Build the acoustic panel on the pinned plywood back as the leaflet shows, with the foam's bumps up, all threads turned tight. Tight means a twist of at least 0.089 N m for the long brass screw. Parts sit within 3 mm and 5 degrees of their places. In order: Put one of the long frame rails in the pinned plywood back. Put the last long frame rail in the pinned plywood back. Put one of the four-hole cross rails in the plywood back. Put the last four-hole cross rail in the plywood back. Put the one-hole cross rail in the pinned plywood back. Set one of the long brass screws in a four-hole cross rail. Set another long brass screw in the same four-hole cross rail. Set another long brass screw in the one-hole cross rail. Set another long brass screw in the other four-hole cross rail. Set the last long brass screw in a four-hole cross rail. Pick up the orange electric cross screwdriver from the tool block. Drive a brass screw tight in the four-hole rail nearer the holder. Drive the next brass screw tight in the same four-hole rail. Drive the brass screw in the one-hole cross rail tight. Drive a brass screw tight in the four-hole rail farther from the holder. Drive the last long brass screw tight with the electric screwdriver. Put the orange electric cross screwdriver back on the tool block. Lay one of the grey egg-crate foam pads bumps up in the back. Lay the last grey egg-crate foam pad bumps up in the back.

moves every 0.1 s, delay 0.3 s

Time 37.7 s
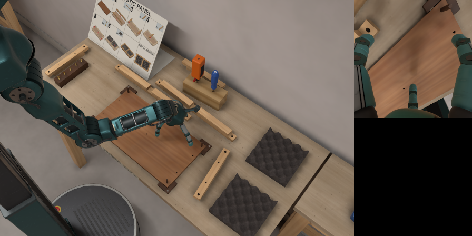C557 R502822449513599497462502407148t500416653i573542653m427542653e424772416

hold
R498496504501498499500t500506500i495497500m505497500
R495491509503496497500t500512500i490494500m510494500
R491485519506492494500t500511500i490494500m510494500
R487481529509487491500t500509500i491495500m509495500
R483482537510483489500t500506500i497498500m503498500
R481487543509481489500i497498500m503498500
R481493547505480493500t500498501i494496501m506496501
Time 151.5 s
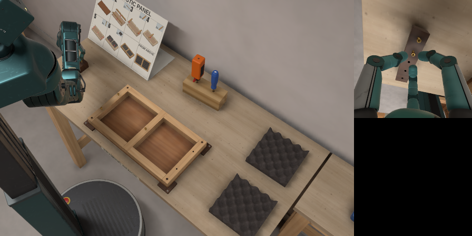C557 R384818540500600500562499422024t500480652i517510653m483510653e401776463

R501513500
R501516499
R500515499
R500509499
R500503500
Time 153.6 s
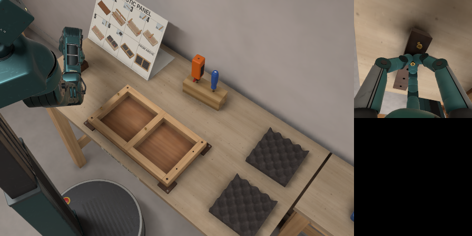C557 R384825540500600500562500422000t500491652i506504652m493504652e401778462

hold
R500491500
R500483500
R502479499
R507480495500501500500
R518484485500505500500
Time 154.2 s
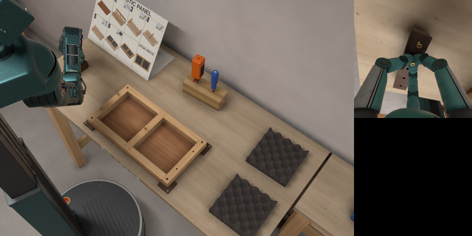C557 R384824540500600500562500422000t500491651i506504652m493504652e401778462

R529490474500508500500
R537492468500510499500
R540493467499511499500
R540493466499512499500
R540494466499512499500
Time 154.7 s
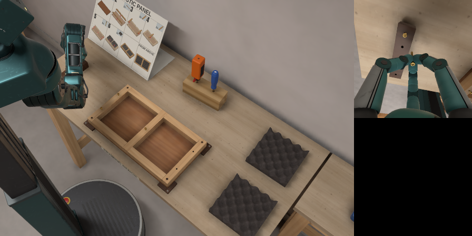C557 R391814534500600501557501418000t500491651i506504652m493504652e404780458

R540494467499512499500
R541494467499512499500
R541493466499513500500
R541493466500513500500
R541493467500513499500
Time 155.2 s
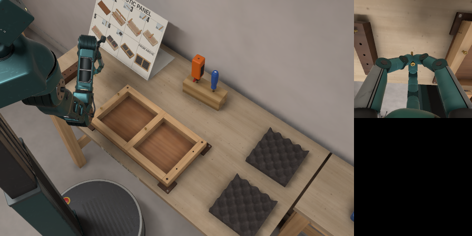C557 R413810516501600501538500407000t500491651i506504652m493504652e411787443

R540494467499513499500
R540494467499513500500
R541494467500513500500
R542495467500512500500
R542496466499512500500
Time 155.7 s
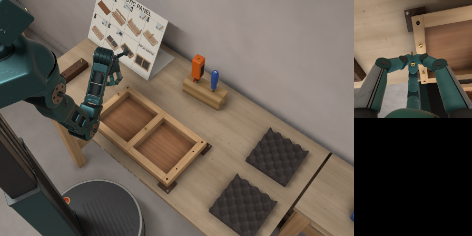C557 R435807497501600501514501401000t500491651i506504652m493504652e415790432

R541496467499512500500i491494494m510493494
R541497467499512500500
R541498467499512499500i491494494m510493494
R541499467498511499500i491494495m510493494
R542499467498511500500i491494495m510493494
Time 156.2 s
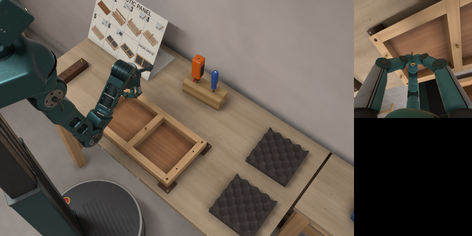C557 R457804479500600501491501400000t500491651i506504652m493504652e420790427

R541500467499511500500i491494494m510493493
R541502466499512500500i490493494m510493494
R540504466499512500500i491493494m510493494
R539506466500512499500i491493494m510493494
R538508466500512499500i491493494m510492493
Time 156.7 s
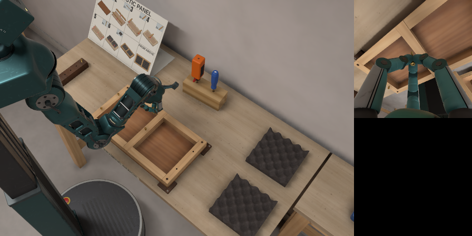C557 R480803460500600500469499405000t500491651i506504652m493504652e429789424

R538511466500512499500i491493494m510492493
R538512466500511499500i491493494m510492493
R536513467500511499500i491493494m510492494
R533512470500511498500i491493494m509492494
R525510477500508499500i491493494m509492494
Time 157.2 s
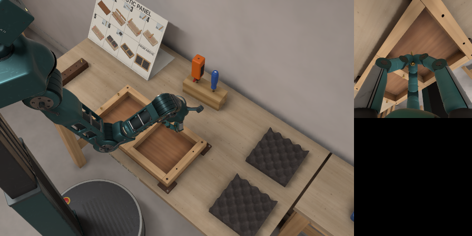C557 R501807441499600500448499414000t500491651i506504652m493504652e438786418

R517507485499505499500i491493494m510492493
R509503492499503499500i491493494m510492493
R502501498i491493494m510492493
Ri491493494m509492493
Ri491493494m509492493
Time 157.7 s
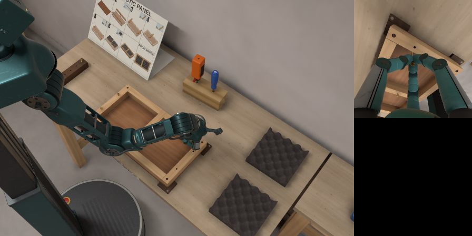C557 R516813427500600500435500424000t500491651i506504652m493504652e445783414

Ri491493494m509492494
Ri491493494m509492494
R500501500i491493494m509492494
R500505498i491493494m509492494
R499506498i491493494m509492494
